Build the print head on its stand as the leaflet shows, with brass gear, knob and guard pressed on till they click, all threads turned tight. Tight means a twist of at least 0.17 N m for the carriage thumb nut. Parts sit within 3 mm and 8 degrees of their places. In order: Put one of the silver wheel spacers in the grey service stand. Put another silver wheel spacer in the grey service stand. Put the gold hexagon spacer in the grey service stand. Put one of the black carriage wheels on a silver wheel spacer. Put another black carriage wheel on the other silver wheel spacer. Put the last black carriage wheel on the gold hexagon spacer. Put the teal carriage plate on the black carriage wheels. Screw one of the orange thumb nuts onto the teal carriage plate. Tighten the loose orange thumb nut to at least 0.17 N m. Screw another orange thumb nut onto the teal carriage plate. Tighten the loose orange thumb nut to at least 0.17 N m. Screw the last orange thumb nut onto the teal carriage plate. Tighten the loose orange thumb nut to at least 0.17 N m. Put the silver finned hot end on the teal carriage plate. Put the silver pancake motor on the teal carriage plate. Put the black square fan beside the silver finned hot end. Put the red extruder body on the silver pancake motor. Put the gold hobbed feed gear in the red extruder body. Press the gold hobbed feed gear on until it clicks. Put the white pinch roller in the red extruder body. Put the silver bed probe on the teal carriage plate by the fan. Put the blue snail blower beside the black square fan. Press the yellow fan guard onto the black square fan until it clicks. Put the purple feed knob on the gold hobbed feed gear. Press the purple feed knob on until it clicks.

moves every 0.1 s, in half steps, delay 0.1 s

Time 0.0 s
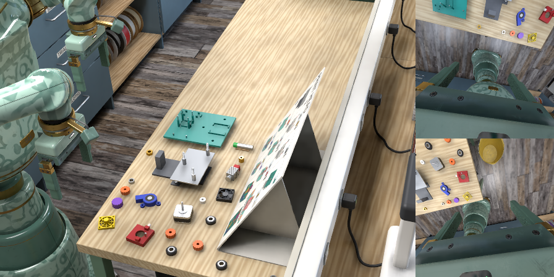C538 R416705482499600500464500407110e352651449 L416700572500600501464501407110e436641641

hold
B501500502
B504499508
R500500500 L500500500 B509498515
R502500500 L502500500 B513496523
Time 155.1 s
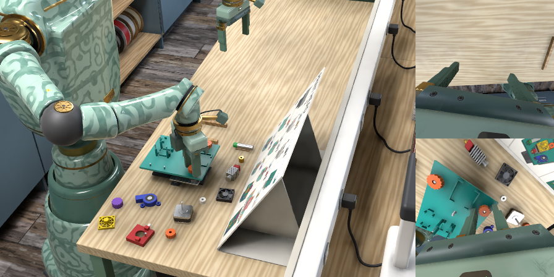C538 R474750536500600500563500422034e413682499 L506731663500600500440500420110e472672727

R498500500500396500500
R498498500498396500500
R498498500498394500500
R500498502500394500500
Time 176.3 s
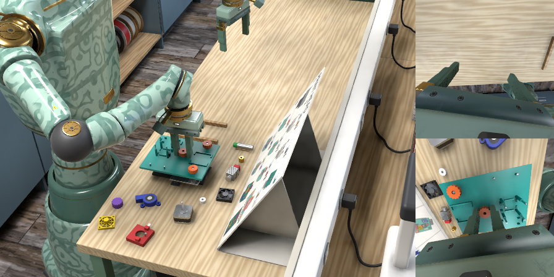C538 R467750553499600500408499539024e414696504 L506731663500600500440500420110e472671727

R500498500500610500500
R500498500500610500500
R500498500500608500500
R500498500500608500500
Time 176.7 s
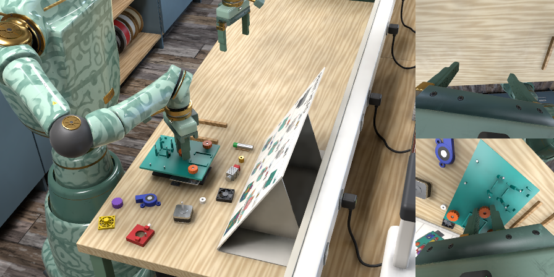C538 R467750552499600500474500597024e415691503 L506731663500600500440500420110e472671727

R500498500500610500500
R500498500500610500500
R500498500500610502500
R500498500500610502500
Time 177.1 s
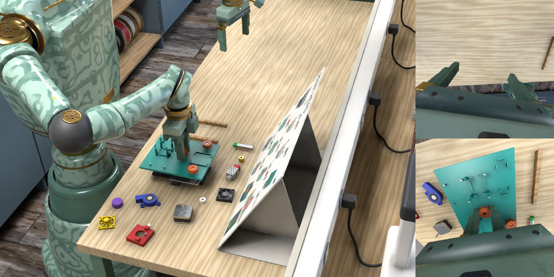C538 R467750552500600500552500585024e416688503 L506731663500600500440500420110e472671727

R500498500500608500500
R500498500500608500500
R500498500500610500500
R500498500500610500500
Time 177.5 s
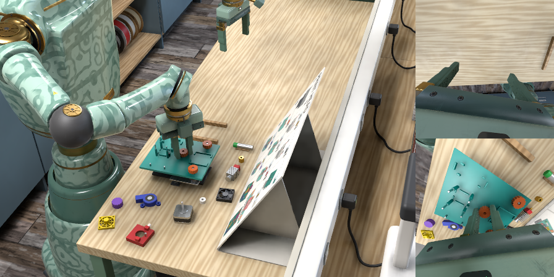C538 R467750552500600500598500521024e417684502 L506731663500600500440500420110e472671727

R500498500500610500500
R500496500500608500500
R500496500500608500500
R500496500500610500500
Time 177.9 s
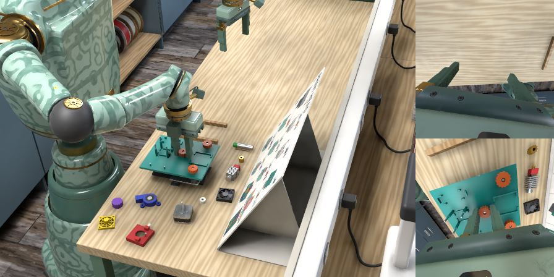C538 R467750552500600500583500444024e418680502 L506731663500600500440500420110e472671727

R500496500502610500500
R500496500502610500500
R500496500500608500500
R500496500502608500500
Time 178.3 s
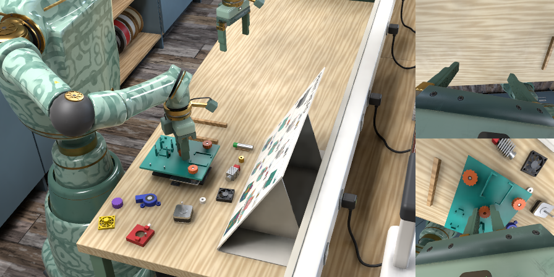C538 R467751552500600499516500401024e419676503 L506731663500600500440500420110e472671727

R500496500502610500500
R500496500500610500500
R500496500500610500500
R500496500500608500500
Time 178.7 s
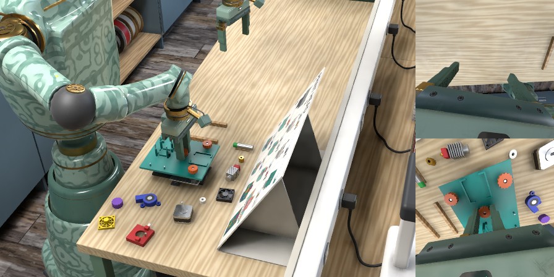C538 R467751552499600500448499415024e420674503 L506731663500600500440500420110e472671727

R500496500500608500500
R500496500502610500500
R500496500500602500510
R500496500500564498500
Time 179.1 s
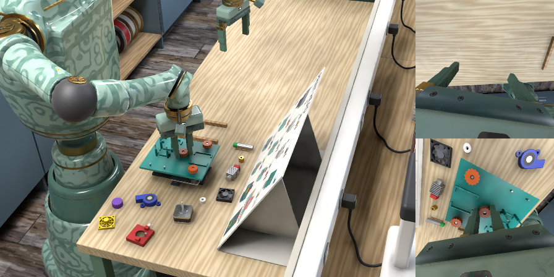C538 R467751552499600500401499488024e421668504 L506731663500600500440500420110e472671727

R500496500500524498500
hold
hold
hold
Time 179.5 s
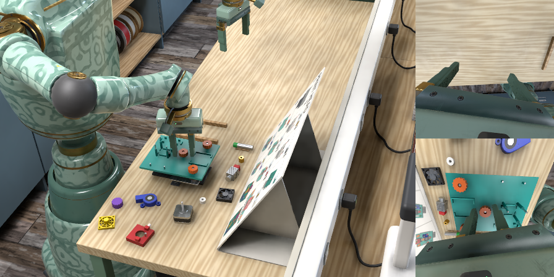C538 R467750552500600500400500507034e421668504 L506731663500600500440500420110e472671727

R498500502500454500500
R498500500500410500500
R500500500500392500500
R500500500500392500500
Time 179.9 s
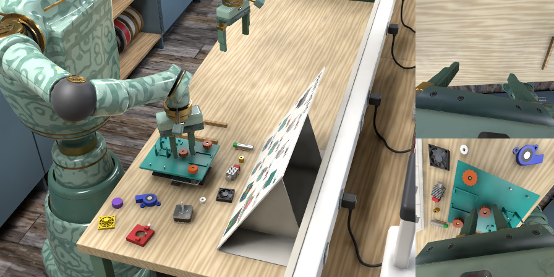C538 R467750552500600500410500456034e420671503 L506731663500600500440500420110e472671727

R500498500500390500500
R498500500500390500500
R498500500498390500500
R498500500498392500500
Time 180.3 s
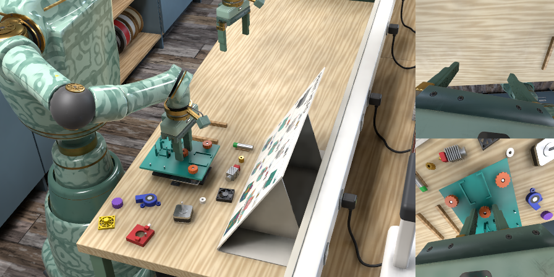C538 R467750552499600500460500408034e419674503 L506731663500600500440500420110e472671727

R500498500500392500500
R500500500500390500500
R500500500500390500500
R498498500500392500500
